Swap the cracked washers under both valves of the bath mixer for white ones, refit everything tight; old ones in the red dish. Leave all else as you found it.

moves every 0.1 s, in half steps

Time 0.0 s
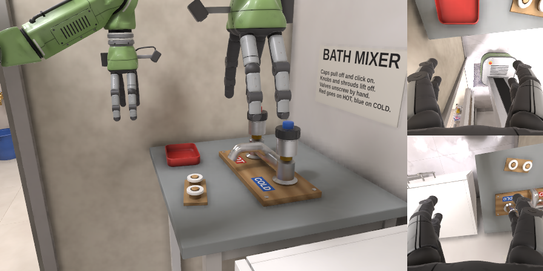C518 R516523367500600500486500599126t518426647i518574647m482574647r482426647e447483335 L451543446500600501514501401126t518574647i518426647m482426647r482574647e386512411

R500502498 L500506500t500499500i500501500m500501500r500499500
R485510494t500506500i500494500m500494500r500506500 L505504493500514500500t500494500i500506500m500506500r500494500
R462524488t500512500i500489500m500489500r500511500 L513502482500534500500t500488500i500512500m500512500r500488500
R437538481t500511500i500489500m500489500r500511500 L524500468500558500500t500489500i500511500m500511500r500489500
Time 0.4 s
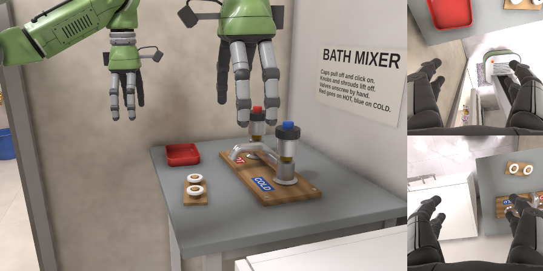C518 R511526366500600500486500599114t518435647i518565647m482565647r482435647e444486334 L453543444500600500497500400114t518565647i518435647m482435647r482565647e387512411

R416548476t500509499i500490499m500490499r500510499 L532498457498580500500t500491500i500511500m500511500r500489500
R415550474t500506500i500489500m500489500r500511500 L535498452500590500500t500494500i500511500m500511500r500489500
R430544478t500505500i500489500m500489500r500511500 L537498452500592500500t500495500i500511500m500511500r500489500
R456530488498498502500t500505500i500488500m500488500r500512500 L540498454500594500500t500495500i500511500m500511500r500489500
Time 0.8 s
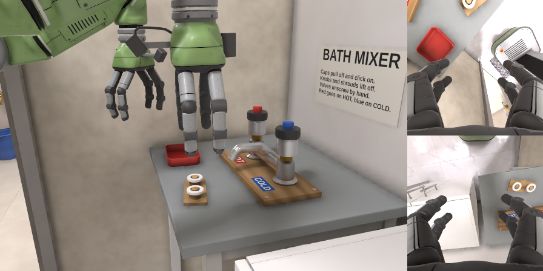C518 R495534361501600501486500599093t518444647i518552647m482552647r482448647e429497328 L461541434500600500437500423092t518556647i518448647m482448647r482552647e392512411

R483516496t500507500i500489500m500489500r500511500 L540498454500594500500t500493500i500511500m500511500r500489500
Rt500508500i500489500m500489500r500511500 L540498454498592498500t500492500i500511500m500511500r500489500
Rt500508500i500488500m500488500r500512500 L540498454498592498500t500492500i500512500m500511500r500489500
R498504498t500509500i500488500m500488500r500512500 L538498454500594500500t500492500i500512500m500512500r500488500
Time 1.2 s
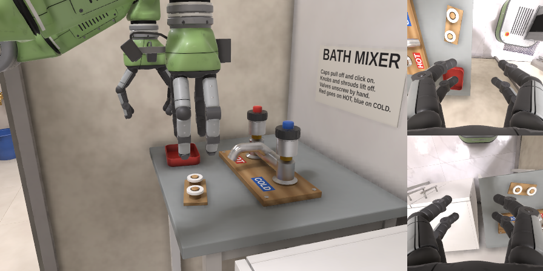C518 R494535361500600500485500599069t518453647i518538647m482538647r482462647e427498327 L469539424500600500402500480069t518547647i518462647m482461647r482539647e397510409

Rt500509500i500488500m500488500r500512500 L537496452500594500500t500491500i500512500m500512500r500488500
Rt500509500i500495500m500495500r500505500 L537496452500592498500t500491500i500505500m500505500r500495500
Rt500511500i500495500m500495500r500505500 L537496452500592498500t500489500i500506500m500506500r500494500
Rt500512500i500496500m500496500r500504500 L540498454500594500500t500488500
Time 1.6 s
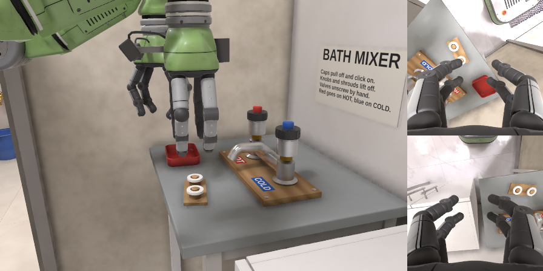C518 R494535361500600500485500599048t518466647i518530647m482530647r482470647e427498327 L477537414500600501412499547048t518534647i518471647m482470647r482530647e404508407

Rt500504499i500491498m500491498r500509498 L540498454498594500500t500495499i500510498m500510498r500490498
Rt500516495i500473491m500473491r500527491 L540496454498592498500t500484495i500526491m500527491r500473491
Rt500503499i500497499m500497499r500503499 L537496452500592498500t500497499i500503499m500503499r500497499
Rt500512498i500490497m500490497r500510497 L534498457500584498500t500500501i500492502m500492502r500508502e538450484
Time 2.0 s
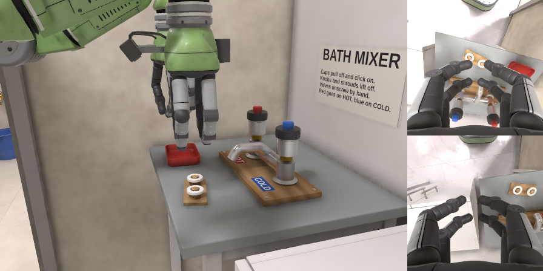C518 R494535361500600500485500599022t518477644i518515643m482515643r482485643e427498327 L485535404500600500460500592023t518524645i518485644m482485644r482515644e412506404

Rt500495502i500514504m500514504r500486504 L529498465500568500500e532448487
Rt500495502e509470503 L519500479500544500500e523450493
L507504491
Rt500498501 L502504498
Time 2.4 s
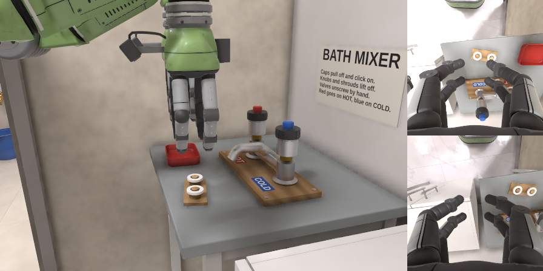C518 R494535361500600500485500599037t518473646i518526646m482526646r482474646e427498327 L488535400499600501486499599037t518527646i518474646m482474646r482526646e415503402

hold
hold
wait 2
R500508500 L502508500
L502510500
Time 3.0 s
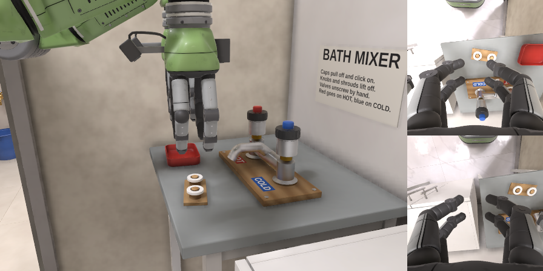C518 R494535361500600500485500599037t518473647i518526646m482526646r482474646e427498327 L488535400500600500485500599038t518527647i518474646m482473646r482526646e415504402

R500506500
hold
hold
B501501500
B506503502
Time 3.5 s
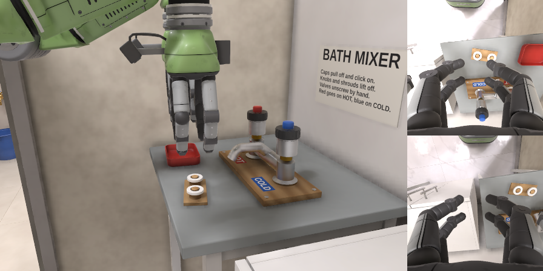C518 R494536361500600500485500599037t518473647i518526646m482526646r482474646e427499327 L488535401500600500485499599038t518527647i518474646m482473646r482526646e415504402

B514507504
B523511506
L509510505498500500500 B531515507
B538519509
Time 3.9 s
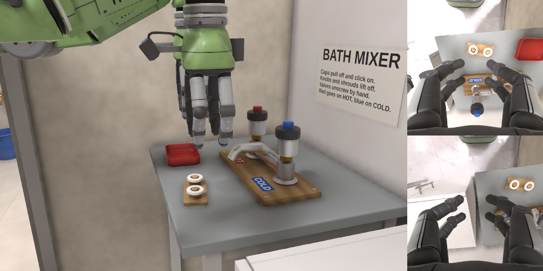C518 R501535368500600500484500599037t518473647i518526646m482526646r482474646e436499334 L495535407500600501484500599038t518527647i518474646m482473646r482526646e423504409

B544522511
B548524513
B550525513
B550525513
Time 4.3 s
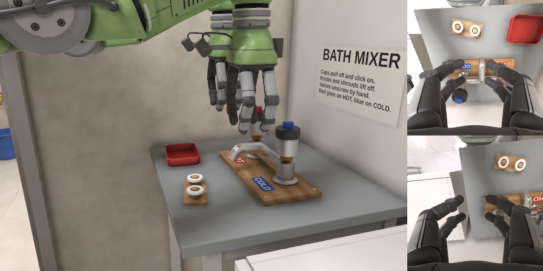C518 R520536386500600500480500598037t518473647i518526646m482526646r482474646e454499349 L512536425500600500480500598038t518527647i518474646m482473646r482526646e439504424

B550525513
B549525513
B546523512
B542521510
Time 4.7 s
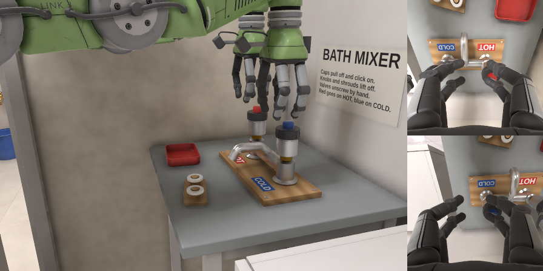C518 R537536405500600500477500597037t518473647i518526646m482526646r482474646e473499366 L528536445500600500477500597038t518527647i518474646m482473646r482526646e455504440

B536517509
L497502496 B529514507
B521510506
B512506503
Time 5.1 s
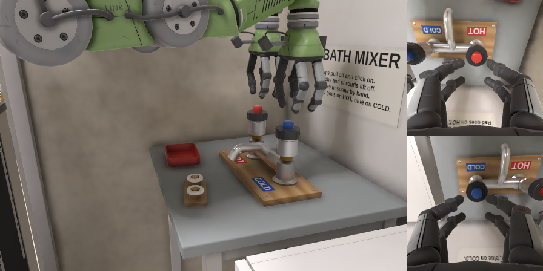C518 R548536418500600500475500597037t518473647i518526646m482526646r482474646e484499376 L538536457500600500474500597038t518527647i518474646m482473646r482527646e464504450

hold
hold
hold
hold
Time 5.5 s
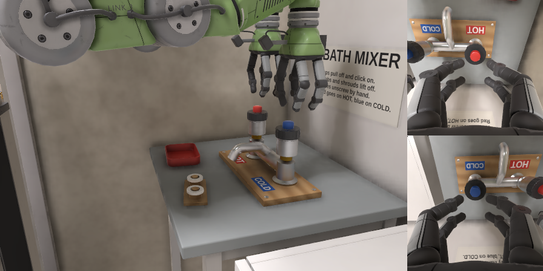C518 R548535418500600500474500597037t518473647i518526646m482526646r482474646e485499377 L537535457500600500474500597038t518527647i518474646m482473646r482527646e465504451

hold
hold
hold
hold
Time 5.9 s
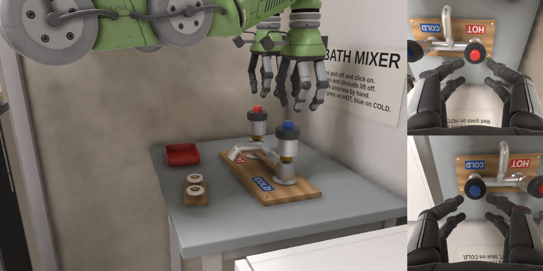C518 R549536418500600500474500597037t518473647i518526646m482526646r482474646e486499377 L538536457500600500474500597038t518527647i518474646m482473646r482527646e465504451

hold
hold
R496526499 L498528498
R496550501e504488501 L498550498e500492500
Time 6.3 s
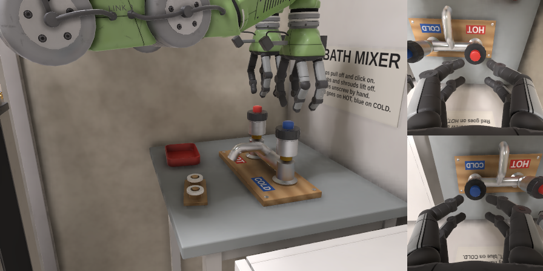C518 R548537418500600500475500597037t518473647i518526646m482526646r482474646e485500377 L538537457500600500474500597038t518527647i518474646m482473646r482527646e465505451

R498556502 L500556498e498490500
R500544502e505484503 L502544498e500482500
R498526500 L500528498e504478499
hold
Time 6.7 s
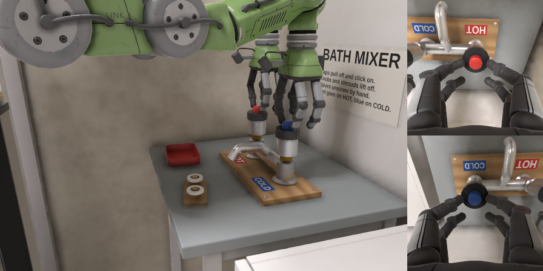C518 R548546418500600500474500597037t518473647i518526646m482526646r482474646e484502377 L538545457500600500474500597038t518527647i518474646m482473646r482527646e463508451

hold
hold
hold
R502504500 L502504500
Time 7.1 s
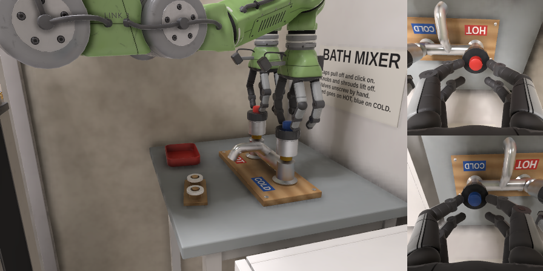C518 R547546418500600500474500597037t518473647i518526646m482526646r482474646e484503376 L537546457500600500474500597038t518527647i518474646m482473646r482527646e463508451

hold
R502502500 L502504500
hold
hold
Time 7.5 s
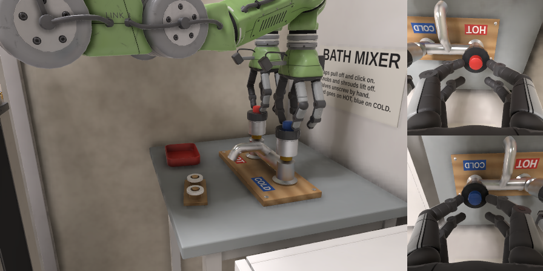C518 R548546418500600500474500597037t518473647i518526646m482526646r482474646e484502377 L538546457500600500474500597038t518527647i518474646m482473646r482527646e463508451

R500504500
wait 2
Rt500505500i500496500m500496500r500504500 Lt500495500i500505500m500505500r500495500
hold
Rt500505500i500496500m500496500r500504500 Lt500495500m500505500r500495500
Rt500505500i500496500m500496500r500504500 Lt500495500i500505500m500505500r500495500
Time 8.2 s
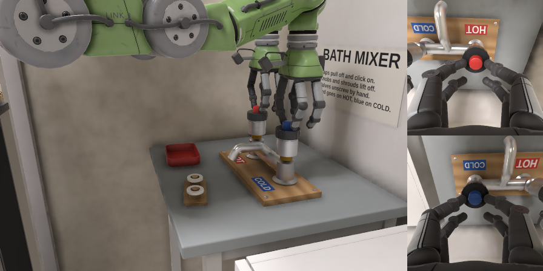C518 R548546418500600500474500597029t518478647i518523646m482523646r482477646e484502377 L538546457500600500474500597028t518522646i518478646m482478646r482522646e463508451

Rt500505500i500496500m500496500r500504500 Lt500495500i500505500m500505500r500495500
Rt500505500i500496500m500496500r500504500 Lt500495500m500505500r500495500
Rt500501500i500496500m500496500r500504500 Lt500501500i500505500m500505500r500495500
Ri500501500m500496500r500504500 L502504500t500501500i500499500m500505500r500495500
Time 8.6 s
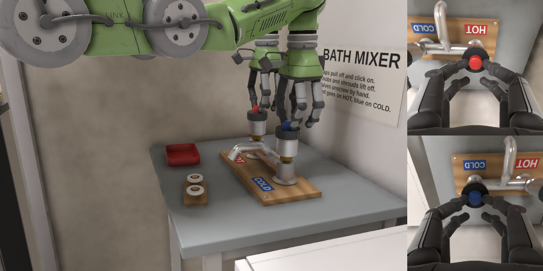C518 R548546418500600500474500597022t518482647i518520647m482518646r482482646e484502377 L538546457500600500474500597022t518519647i518482647m482483647r482516647e463508451

Ri500501500m500496500r500504500 Lm500505500r500495500
Rm500496500r500504500 Li500499500m500505500r500495500
Rm500496500r500504500 L500504500m500505500r500495500
Rm500496500r500504500 Lm500505500r500495500
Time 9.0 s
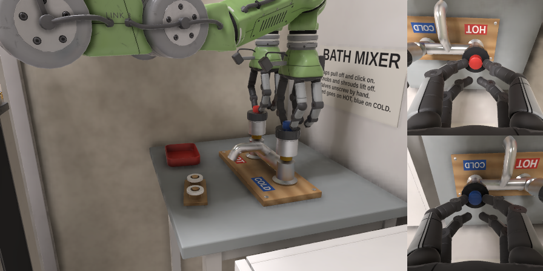C518 R548546418500600500474500597023t518481647i518520647m482514646r482486646e484502377 L538546457500600500474500597024t518520647i518481647m482489647r482511647e463508451

Rm500496500r500504500 Lm500505500r500495500
Rm500496500r500504500 Lm500505500r500495500
Rm500496500r500504500 Lt500491497i500512496m500510495r500490495
Rm500495500r500505500 Lt500476489i500533484m500529481r500471481
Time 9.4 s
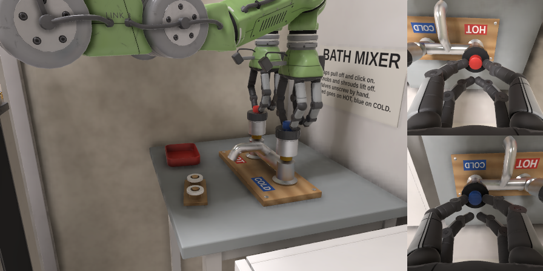C518 R548546418500600500474500597023t518481647i518520647m482509646r482491646e484502377 L538546457500600500474500597021t518519647i518482647m482494647r482506647e463508451

Rm500495500r500505500 Lt500494498i500509497m500509496r500491496
Rt500508497i500490497m500492496r500508496 Lt500481492i500527487m500527484r500473484
Rt500522490i500470486m500473483r500527483 Lt500469482i500543471m500542467r500458467
Rt500533480i500455471m500459466r500541466 Lt500471484i500540475m500539470r500461470
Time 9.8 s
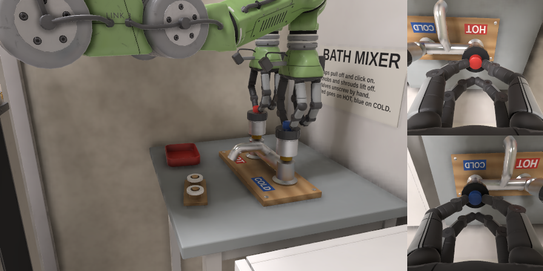C518 R548546418500600500474500597019t518484646i518518646m482505645r482495645e484503377 L538546457500600500474500597017t518517646i518484646m482495646r482505646e463508451

R498500500t500536477i500452465m500457461r500543461 L498500498t500471484i500540475m500539470r500461470
R498494500i500453466m500457462r500543462 L498496498t500469482i500544470m500542465r500458465
R496492501m500457463r500543463 L498494498t500472485i500540475m500539470r500461470
R496490501e513482508 L498492498t501469482i500544470m500542465r500458465e508452501
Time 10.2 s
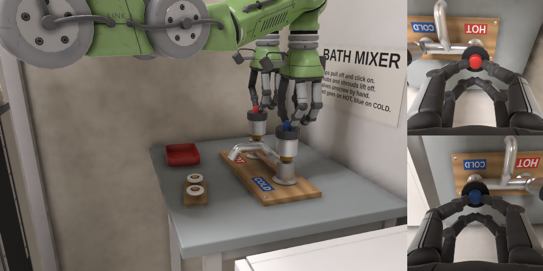C518 R548546418500600500474500597016t518485645i518517646m482504644r482496644e484502376 L538546457500600500474500597016t518516646i518484646m482495645r482505645e463508451

R496490501 L498490498t501466479i500547465m500545460r500455460
R496488501 L498490498
R496486501 L498488498t500466479
R498496498t500532481i500455469m500459466r500541466 Lt499471484i500542472m500540468r500460468
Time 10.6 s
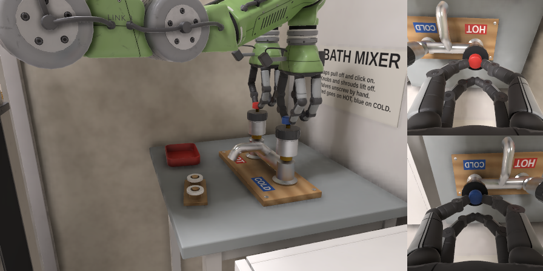C518 R548543418500600500474500597016t518486645i518517645m482504644r482496644e484504377 L538543457500600500474500597016t519516645i518484646m482496645r482504645e463505451

R502496500t500526486i500461477m500465475r500535475 L502496500t499477489i500535480m500534477r500466477
R504482501t500520491i500469485m500472483r500528483 L504482501t500483493i500527487m500527484r500473484
R493476495t500515494i500476489m500479488r500521488 L495474509t500485494i500524489m500524486r500476486
R473486480 L475480524
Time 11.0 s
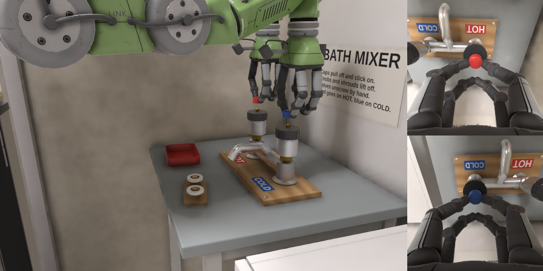C518 R548539418500600500474500597017t518484646i518517646m482505645r482495645e484501377 L538539458500600500474500597017t518517646i518484646m482495646r482505646e463503451

R448506463t500517493 L456500543
R428526450t500519492i500474488m500476486r500524486 L440522559
R417542444t500523489i500469484m500471481r500529481 L435548568
R419552443t500526487i500464480m500467477r500533477 L441566565
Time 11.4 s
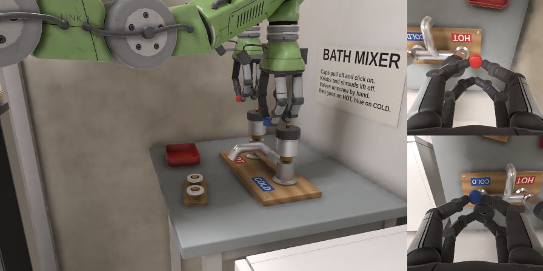C518 R534542408501600501474500597017t518484646i518517646m482505645r482495645e471506368 L526542469500600500474500597017t518517646i518484646m482495646r482505646e453507454

R423558443t500529484i500460475m500463472r500537472 L452580558
R425564444t500532480i500456470m500460467r500540467 L461592548
R425570446t501535478i500453466m500457463r500543463 L467600537t500482492i500526487m500527484r500473484
R426576448 L474604526t500478489i500531483m500532479r500468479
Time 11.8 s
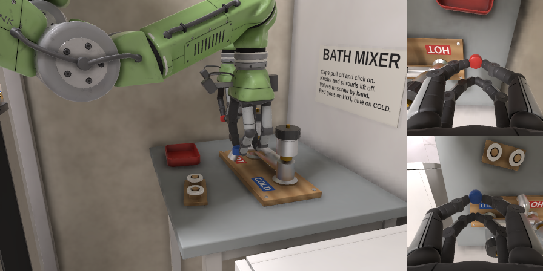C518 R518554397500600501475500597016t518486645i518517646m482504645r482496645e454515356 L517560480500600499474500597017t518517646i518484646m482495646r482505646e446518455

R430582452t500531481i500455469m500459466r500541466 L480602517t500474487i500536479m500536475r500464475
R439590457t500526486i500461477m500465475r500535475 L489592510t500471484i500540474m500539469r500461469
R455590466t500520490i500469484m500472482r500528482 L496572503t500468482i500544470m500543465r500457465
R470584478t500515494i500476489m500479488r500521488 L500546500t500466479i500547465m500545459r500454459
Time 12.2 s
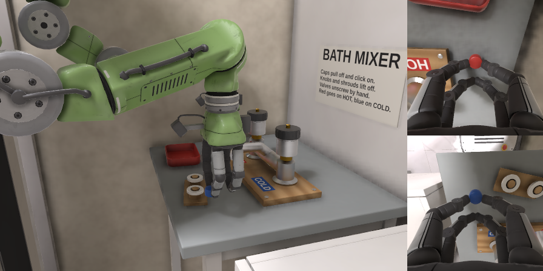C518 R505571388500600500474500597016t519485645i518517646m482505645r482495645e440522348 L514578482499600500475500597016t518516646i518484646m482496646r482505646e443525455

R484566490 L502524500
R493544495t500518492i500473487m500476486r500524486 L502512500t501471484i500542473m500541468r500459468
R498524498t500522489i500469483m500471481r500529481 Lt501477489i500535480m500534476r500466476
Rt500517493i500476489m500478488r500522488 Lt500484493i500527487m500527484r500473484
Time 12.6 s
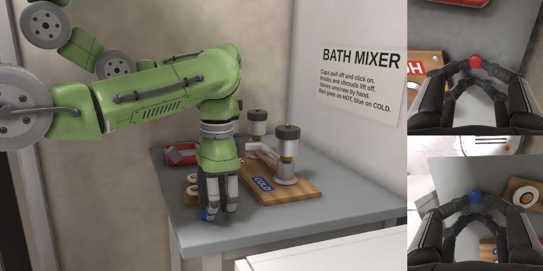C518 R503581386500600500475500597017t519484646i518517646m482505645r482495645e438525346 L515581482500600500474500597016t519516645i518484646m482495646r482504646e443526455

R498506500 Lt500485494i499524489m500524486r500476486
hold
hold
Rt500509496i500488495m500488494r500512494 Lt500492497i500513495m500513494r500487494
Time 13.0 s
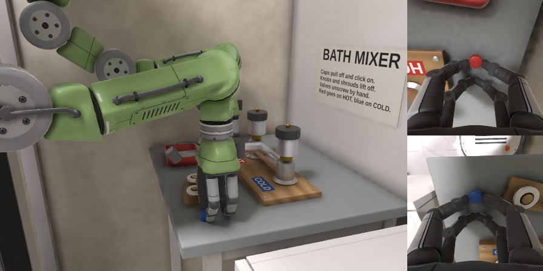C518 R503581387500600500475500597017t519484646i518517646m482505645r482495645e438526346 L514581482500600500474500597017t519517646i518484646m482495646r482505646e442526455

Rt500501500i500499500m500499500r500501500 Lt500499500i500501500m500501500r500499500
Rt500499500i500501500m500501500r500499500 Lt500501500i500499500m500499500r500501500
Rt500498500i500501500m500501500r500499500 Lt500501500i500499500m500499500r500501500
Ri500501499m500502499r500498499 Lt500502499i500499499m500499499r500501499
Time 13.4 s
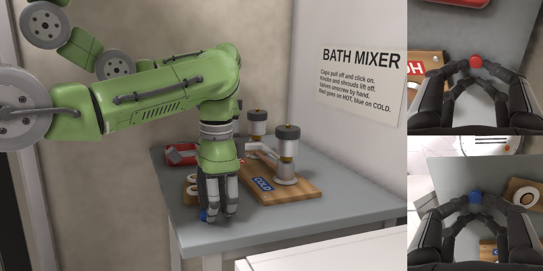C518 R503581387500600500475500597022t519481647i518520646m482507646r482493646e438526346 L514581482500600500474500597022t519519646i518482646m482493647r482507647e442526455

Rt500498500i500502500 Lt500502499i500498499m500498499r500502499
Rt500492500i500508500m500513500r500487500 Lt500509500i500491500m500488500r500512500
Rt500487500i500514501m500521501r500479501 Lt500514500i500486500m500478500r500522500
Rt500485500i500516501m500523501r500477501 Lt500515501i500484501m500477501r500524501
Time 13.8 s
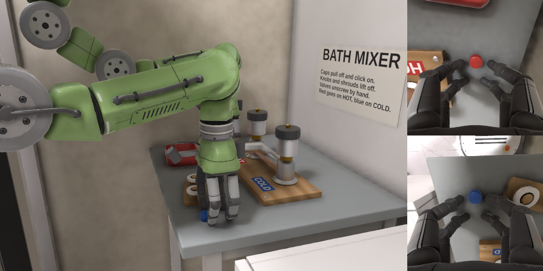C518 R503581387500600500475500597042t519471647i518529646m482522646r482478646e438526346 L514581482500600500474500597043t519531646i518472646m482478647r482522647e442526455

Rt500491500i500510501 Lt500509501i500490501r500517500
Rt500497500i500504500 Lt500502501i500497501
Ri500499500 Lt500498500m500496500
R500500500 L500498500i500501500m500497500
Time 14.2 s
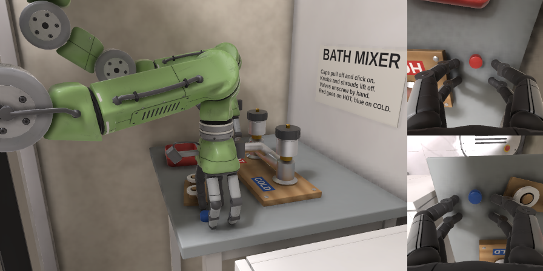C518 R503581387500600500475500597054t519466647i518535647m482533646r482467646e438526346 L514581482500600500474500597053t519535647i518466647m482467647r482534647e442526455

R498492500m500501500r500499500 L500488500
R500472502 L500466498
R505446503 L502440498
R516426512 L505418493
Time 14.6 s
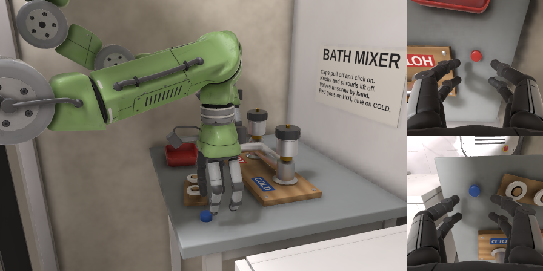C518 R504572387500600500474500597053t519466647i518534647m482534646r482466646e438524347 L515571482500600500474500597052t519534647i518466647m482466647r482534647e443523455

R530418522 L508406489m500501500
R543420534 L513404480
R553428541e574454546 L520404471e519442503
R562440547 L530416457
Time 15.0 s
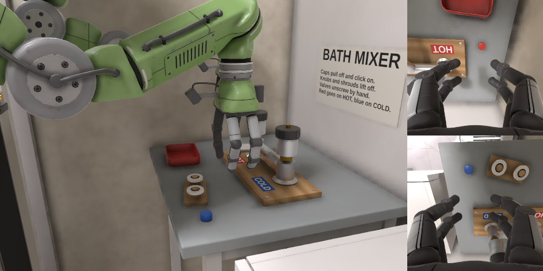C518 R514555395500600500474500597053t519466647i518534647m482534646r482466646e449518353 L518550477501600500474500597052t519534647i518466647m482466647r482534647e446515455

R567448553 L542430445
R571456554 L550452432
R573464556 L553478421
R575472558 L551504424
